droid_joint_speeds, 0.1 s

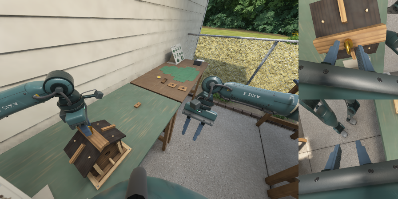R joints 81 61 -83 114 -64 89 -85, 333 -192 224, -38 33 -86, 65 76 0, 34. L joints 81 56 -74 121 -90 100 -3, 385 223 241, 0 1 -100, -92 -40 -1, 40. Torso joints 497. Base. Head -5 38. Camera 115 -8 587, 78 -7 -62, -9 -100 0

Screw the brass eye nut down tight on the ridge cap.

[0.00, 0.00, 0.00, 0.00, 0.00, 0.00, 0.00, 0.69, 0.20, -0.04, 0.14, -0.06, 0.25, 0.22, 0.03, 0.64, 0.000, 0.000, 0.000, 0.00, 0.00, 0.00]
